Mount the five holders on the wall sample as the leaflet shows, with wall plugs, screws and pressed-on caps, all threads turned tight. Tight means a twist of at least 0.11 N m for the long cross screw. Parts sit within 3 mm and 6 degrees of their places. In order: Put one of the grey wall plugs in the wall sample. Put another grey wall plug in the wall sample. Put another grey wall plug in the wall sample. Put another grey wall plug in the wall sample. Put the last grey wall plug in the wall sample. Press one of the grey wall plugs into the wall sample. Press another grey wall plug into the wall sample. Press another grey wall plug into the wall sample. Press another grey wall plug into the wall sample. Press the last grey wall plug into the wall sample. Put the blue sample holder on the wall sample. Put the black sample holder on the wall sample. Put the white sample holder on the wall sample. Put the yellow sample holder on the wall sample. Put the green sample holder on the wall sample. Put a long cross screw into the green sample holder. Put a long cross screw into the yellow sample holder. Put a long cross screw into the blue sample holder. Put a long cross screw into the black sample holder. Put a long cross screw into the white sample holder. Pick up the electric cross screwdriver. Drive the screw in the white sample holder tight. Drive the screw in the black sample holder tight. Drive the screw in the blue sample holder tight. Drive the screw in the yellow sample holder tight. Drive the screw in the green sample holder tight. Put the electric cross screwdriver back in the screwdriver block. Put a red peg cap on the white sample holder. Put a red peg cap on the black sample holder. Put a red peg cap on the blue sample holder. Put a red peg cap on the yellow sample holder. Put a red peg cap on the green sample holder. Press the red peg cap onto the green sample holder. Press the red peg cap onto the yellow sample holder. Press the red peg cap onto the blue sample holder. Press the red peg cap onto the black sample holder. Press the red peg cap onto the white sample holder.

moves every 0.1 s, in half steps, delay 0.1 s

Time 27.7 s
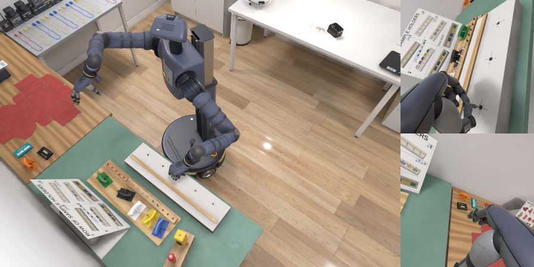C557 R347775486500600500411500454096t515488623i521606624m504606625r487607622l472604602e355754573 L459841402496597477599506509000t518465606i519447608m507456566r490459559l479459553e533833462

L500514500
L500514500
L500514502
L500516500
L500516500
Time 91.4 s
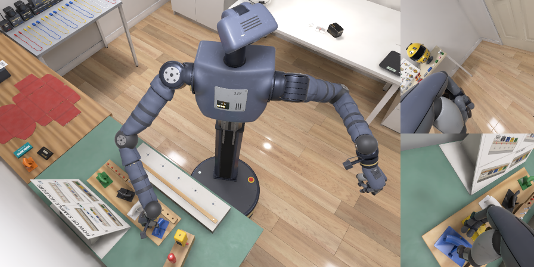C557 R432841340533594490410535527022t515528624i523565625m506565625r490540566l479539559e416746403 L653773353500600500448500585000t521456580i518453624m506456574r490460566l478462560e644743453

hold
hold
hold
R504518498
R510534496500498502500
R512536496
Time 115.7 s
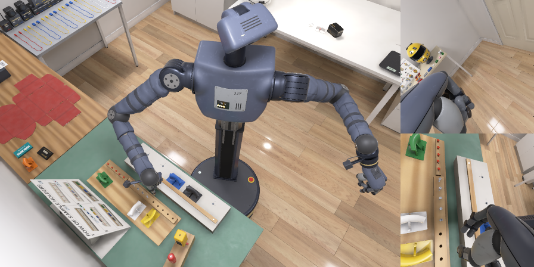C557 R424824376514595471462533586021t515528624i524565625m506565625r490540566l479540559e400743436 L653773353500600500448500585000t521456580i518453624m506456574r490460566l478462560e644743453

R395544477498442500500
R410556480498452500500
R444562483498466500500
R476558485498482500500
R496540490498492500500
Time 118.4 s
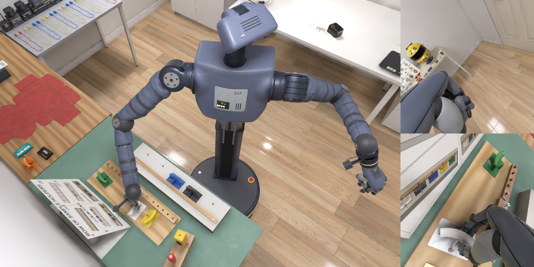C557 R406851369525594477431534564010t515533624i524558626m506559625r490540566l479540559e407751428 L653773353500600500448500585000t521456580i518453624m506456574r490460566l478462560e644743453

Rt500499500i500494500m500495500
Ri500494500m500495500
Rt499500500i500498500m500498500
Rt500507499i499498499m500499499r500500499
Rt501514497i498497498m500498498r500500497l500500498
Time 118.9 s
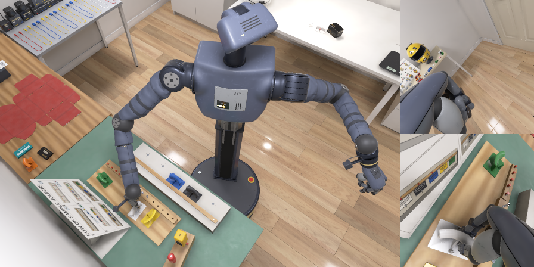C557 R406851369525594477431534564004t515533625i524552626m506552625r490540566l479540559e407751428 L653773353500600500448500585000t521456580i518453624m506456574r490460566l478462560e644743453

Rt501512497
R500496500t501511497i499494498m500495498r500500497l501500497
R500492500r500500497
R500484500i499493498l501501498
R500476500t502511496r500500497l500500498
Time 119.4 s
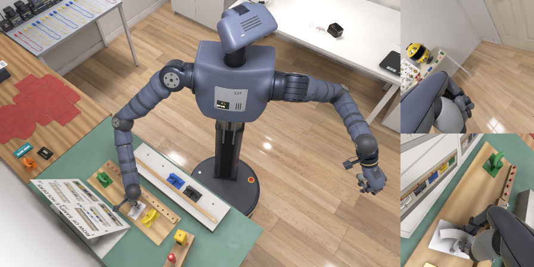C557 R406850369525594477431534564001t515536624i524553626m507553625r490540562l479540556e406750429 L653773353500600500448500585000t521456580i518453624m506456574r490460566l478462560e644743453

R500472500l500500498
R500470500t502512496m499495497r500501497l500500498
R500476500i498494497r500501497l500501498
Rt502513496l500501498
Rr500501498l500501498
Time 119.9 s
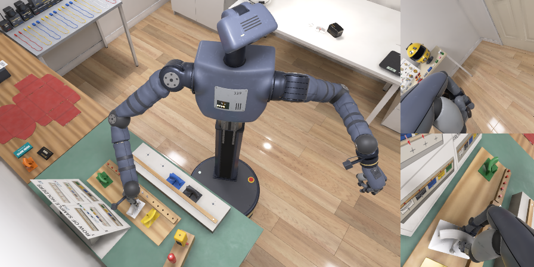C557 R406843369525594477431534564001t515536624i524552625m506552624r490541558l479541553e403747431 L653773353500600500448500585000t521456580i518453624m506456574r490460566l478462560e644743453

hold
Ri499493498r499501499l500501499
R508484498500504500500t502513496m499494498r499502499
R524460497500512500500i498492497e496494508
R550444491500526498500t502514495
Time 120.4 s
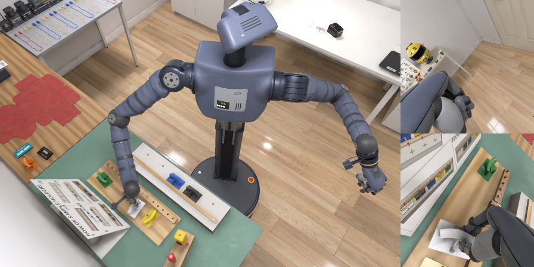C557 R409839368524594476434534567001t515536624i524552626m506552625r490543556l478542551e403746431 L653773353500600500448500585000t521456580i518453624m506456574r490460566l478462560e644743453

R582444486498538498500t502515495i498493497
R605452479498548496500
R615466477498554494500
R617478475498560494500
R615486475500562494500
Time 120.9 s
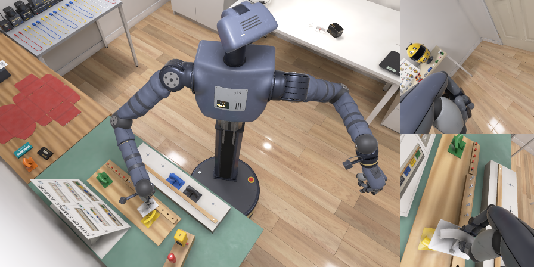C557 R433828363515593466466537587001t515536624i524552625m505552625r490543556l478542551e409753426 L653773353500600500448500585000t521456580i518453624m506456574r490460566l478462560e644743453

R613492475502562494500
R611494475504562496500
R613494475506562498500e577546466
R615496477506562498500e583544468
R618502483506562498500e585540472
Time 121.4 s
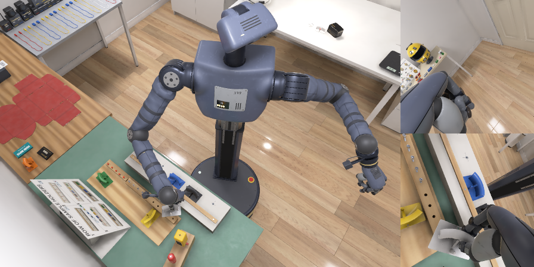C557 R467826356495594466528534590001t515536624i524552625m505552625r490543556l478542551e429765416 L653773353500600500448500585000t521456580i518453624m506456574r490460566l478462560e644743453

R620508491506560500500e587534478
R620516503506556502500e586530488
R616526515506550502500e574524494
R599538522504542502500e546512493
R573548526502530500500e520502494
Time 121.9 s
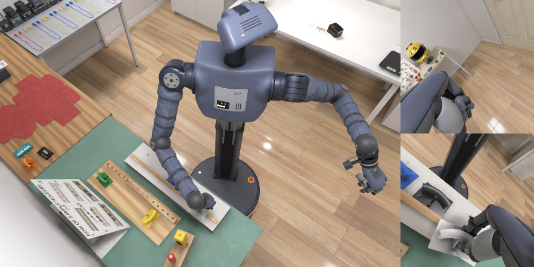C557 R498832358479595479568530567001t515536624i524552625m505552625r490543556l478542551e450772412 L653773353500600500448500585000t521456580i518453624m506456574r490460566l478462560e644743453

R541540521500518498500e506500496
R514520510500508498500
hold
hold
hold
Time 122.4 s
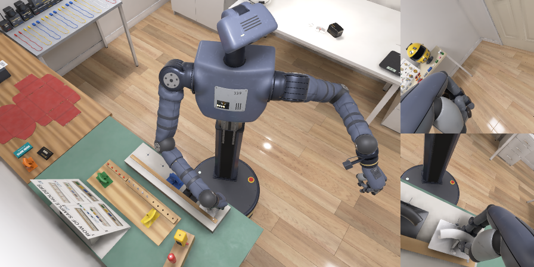C557 R503837361477596481573529561001t515536624i524552625m505552625r490543556l478542551e451772412 L653773353500600500448500585000t521456580i518453624m506456574r490460566l478462560e644743453

R506506510498500498500e490498500
R512512518496500498500e484496502
R508514512e490498502
R502512502
R496508496
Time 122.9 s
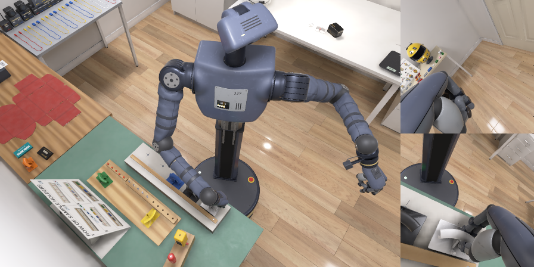C557 R505840363478595480574530561001t515536624i524552625m505552625r490543556l478542551e449772412 L653773353500600500448500585000t521456580i518453624m506456574r490460566l478462560e644743453

R494504492
R496504494
R498504500
R498504500
hold
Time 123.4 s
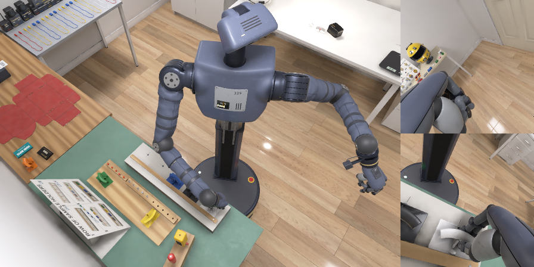C557 R504841362478595480574530561001t515537624i524552625m505552625r490543556l478542551e449772412 L653773353500600500448500585000t521456580i518453624m506456574r490460566l478462560e644743453

hold
Rt501508498i499497499m500497498
Rt500499500i500499500m500499500
Rt500498500i500501500m500502500
Rt500497500i500503500m500503500
Rt500497500i500504500m500504500
Rt500493500i500512500m500510500r500499502l500499501
Rt500495500i500510500m500510500r501497503l501498505
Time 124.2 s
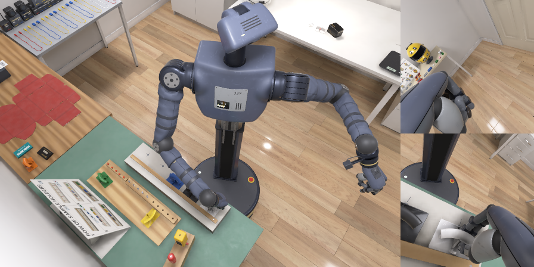C557 R504841362478595480574530561008t515533625i524556626m506556625r490543556l478542551e449772412 L653773353500600500448500585000t521456580i518453624m506456574r490460566l478462560e644743453

Rr500499505l500499503
Ri500502500r500499503l501498506
Ri500501500m501501500r500501505
R502494502r500499505
R504484504r500499505l500500502
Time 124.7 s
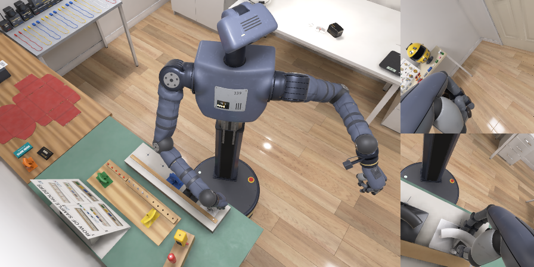C557 R504841362478595480574530561021t515528625i524565625m506565625r490541562l479539558e449772412 L653773353500600500448500585000t521456580i518453624m506456574r490460566l478462560e644743453

R504472506t500501500
R506462508
R508464506
R506474504
R502486502
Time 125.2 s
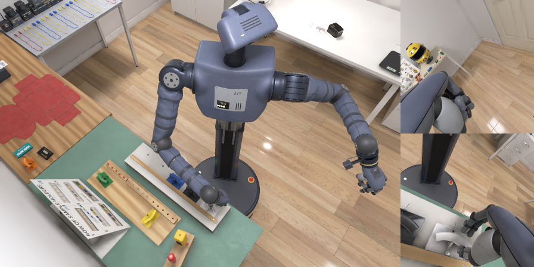C557 R506832364478595479573530561021t515529625i524565625m507565625r490540566l478539559e447771412 L653773353500600500448500585000t521456580i518453624m506456574r490460566l478462560e644743453

R500494502
hold
hold
hold
R492474498500504500500
R478448495500510500500
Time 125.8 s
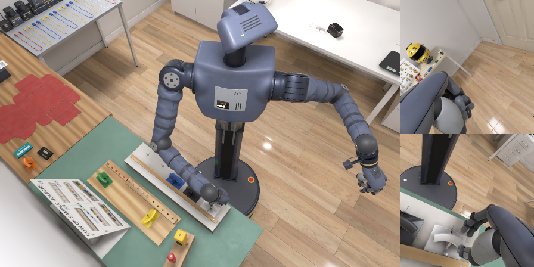C557 R506831364478595480574530561021t515529625i524565625m507565625r490540566l478539559e446771412 L653773353500600500448500585000t521456580i518453624m506456574r490460566l478462560e644743453

R454446493500520500500
R430460490500530502500
R406476486500540502500
R390490483500550502500
R386500481500558502500
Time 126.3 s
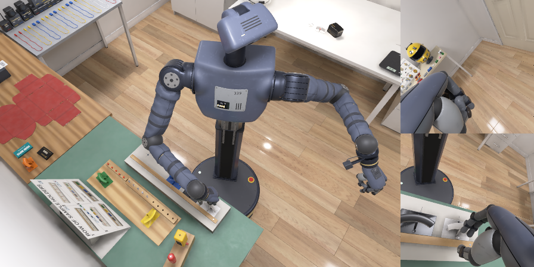C557 R487820361473595486587531538021t515529625i524565625m507565625r490540566l478539559e432768418 L653773353500600500448500585000t521456580i518453624m506456574r490460566l478462560e644743453

R388508481500560502500
R390514481502560504500
R392518481502560504500
R390524481500558502500
R388532481500556502500
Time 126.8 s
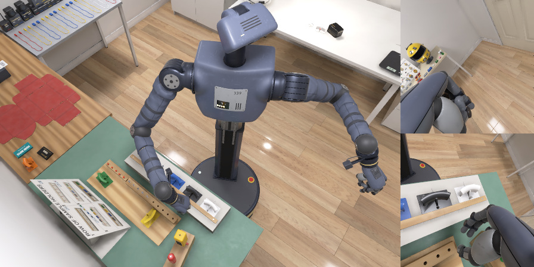C557 R454824356468595507592532480021t515529625i524565625m507565625r490540566l478539559e421764428 L653773353500600500448500585000t521456580i518453624m506456574r490460566l478462560e644743453

R394546485500552504500
R408556488500542504500
R432564494500528502500
R458564501500516500500
R480540504500508502500
